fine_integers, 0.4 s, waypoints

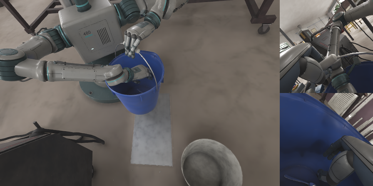R 354 123 244, -12 14 -98, -24 95 17, 36, tips 15 22 122, 21 73 123, 4 73 123, -12 74 120, -28 76 107. L 371 86 447, 21 -55 -81, -29 75 -59, 0, tips 16 -44 121, 21 -51 120, 6 -44 121, -12 -47 119, -28 -88 105. Camera 825 2 833, -55 10 -83, 40 91 -15
35378,12292,24359,3887,-30097,-2428,3566,1490,2242,12173,2116,7285,12289,406,7330,12272,-1241,7364,11961,-2774,7568,10725,37096,8649,44676,-5216,28399,-9263,0,1580,-4405,12088,2090,-5139,12006,650,-4446,12119,-1242,-4677,11903,-2815,-8792,10469

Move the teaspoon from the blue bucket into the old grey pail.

34997,12536,17853,3615,-30584,596,3578,1525,2261,12184,2120,7304,12291,407,7395,12297,-1246,7399,11960,-2772,7564,10726,37073,8684,44796,-5216,28397,-9275,0,1591,-7002,10595,1956,-3205,11129,517,-3927,11769,-1207,-4547,11800,-2802,-9113,10374
